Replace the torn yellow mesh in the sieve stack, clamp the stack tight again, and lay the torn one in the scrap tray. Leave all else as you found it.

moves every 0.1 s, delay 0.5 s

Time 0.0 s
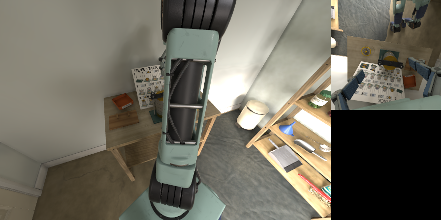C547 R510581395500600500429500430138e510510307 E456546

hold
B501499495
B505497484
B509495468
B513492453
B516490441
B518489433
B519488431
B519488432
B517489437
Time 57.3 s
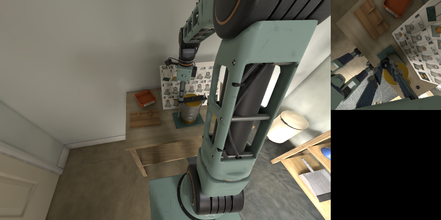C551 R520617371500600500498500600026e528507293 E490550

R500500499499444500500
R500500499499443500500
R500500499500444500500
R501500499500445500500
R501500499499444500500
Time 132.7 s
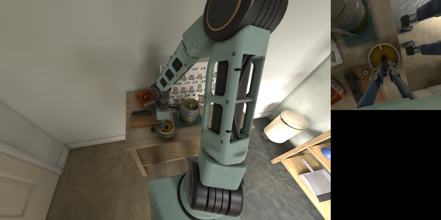C551 R495658349500600500520500402015e531516312 E490550

hold
hold
hold
R500489500
R500476500
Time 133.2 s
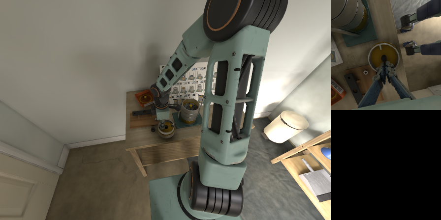C551 R495658349500600499520500402003e531516312 E490550

R501462500
R502452501500500500500
R504447503
R507445505
R512447508
R516447512
R522451516
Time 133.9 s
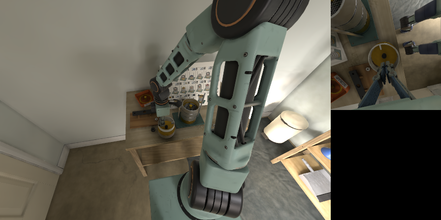C551 R495645349500600500520500402003e533510299 E490550

R529457519
R536467524
R541477528
R545491531
R545505530
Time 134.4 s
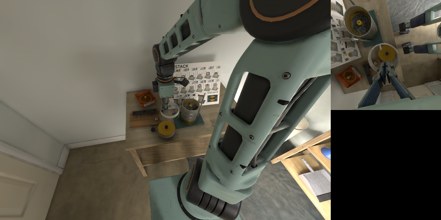C551 R502614354499600500520500402003e531504281 E490550

R537519524
R527529518
R515537510
R505539503e511508516
R500538500e510508515
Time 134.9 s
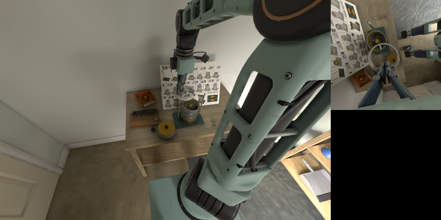C551 R521604367499600499520500402003e538506287 E490550

R499532499
R499523500
R499515500
R500512499
R501510499
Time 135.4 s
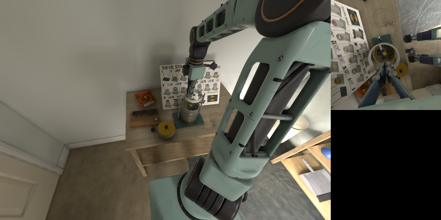C551 R531621374500600499520499402003e545511298 E490550

R500506500
hold
hold
hold
R500507500
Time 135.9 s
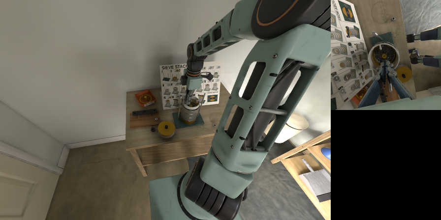C551 R531632373500600500520500402003e547513302 E490550

R500513500
R500514500
R500511500
R500507499
hold
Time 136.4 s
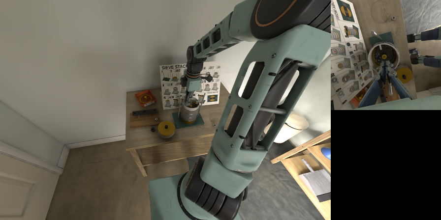C551 R531634374500600500520500402003e547514303 E490550

hold
R500501500500500500510
R500501500500500500508
hold
hold
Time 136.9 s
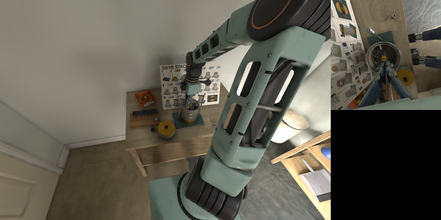C551 R531639374500600500520500402003e547515306 E490550

R500494500
R500484500
R500471500500500500540
R499459499500500500540
R496453497500501500540
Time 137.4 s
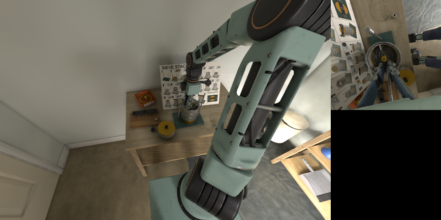C551 R531639373500600500520500402014e547515306 E490550

R492450494499501500540
R486458490499500500540
R479471484500500500540
R472488479500500500540
R467507475499500500540
